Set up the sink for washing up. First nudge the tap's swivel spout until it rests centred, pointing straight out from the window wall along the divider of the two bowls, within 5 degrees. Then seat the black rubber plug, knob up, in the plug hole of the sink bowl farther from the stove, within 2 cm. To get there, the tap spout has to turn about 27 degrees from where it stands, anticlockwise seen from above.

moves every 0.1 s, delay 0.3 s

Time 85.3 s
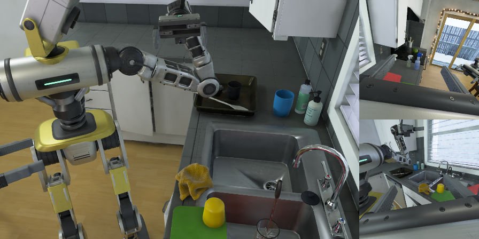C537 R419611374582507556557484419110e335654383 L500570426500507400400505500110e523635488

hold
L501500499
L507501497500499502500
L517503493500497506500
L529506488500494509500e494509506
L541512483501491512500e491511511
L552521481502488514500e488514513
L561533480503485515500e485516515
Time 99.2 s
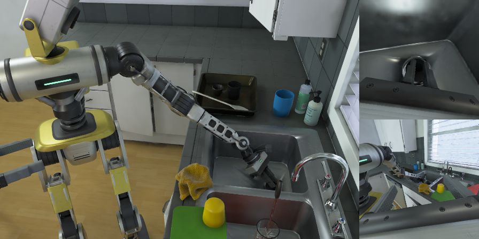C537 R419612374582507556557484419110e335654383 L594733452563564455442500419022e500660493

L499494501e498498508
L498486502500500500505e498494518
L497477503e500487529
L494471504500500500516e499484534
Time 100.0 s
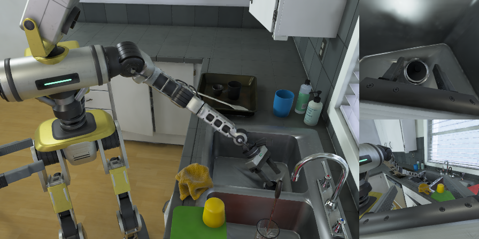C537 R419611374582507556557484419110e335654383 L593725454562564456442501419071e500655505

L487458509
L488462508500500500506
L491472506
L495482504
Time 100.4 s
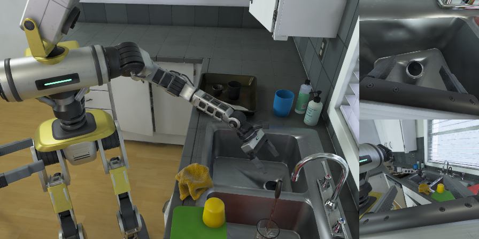C537 R419611374582507556557484419110e335654382 L587706458562565455442500419104e493651518

L498491501
hold
hold
hold
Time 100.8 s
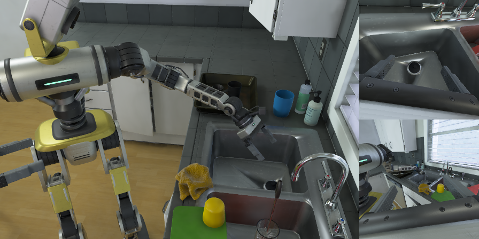C537 R419611374582507556557484419110e335654383 L583693460562565456442500419110e489648524

hold
hold
hold
hold
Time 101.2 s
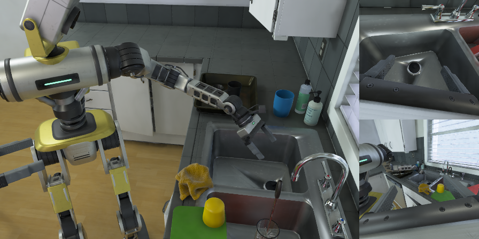C537 R419611374582507556557484419110e335654383 L583693460562565455442500419110e489648524

hold
hold
hold
hold
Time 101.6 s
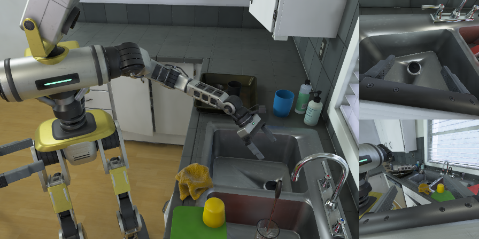C537 R419611374582507556557484419110e335654383 L583693460562565455442500419110e489648524

done
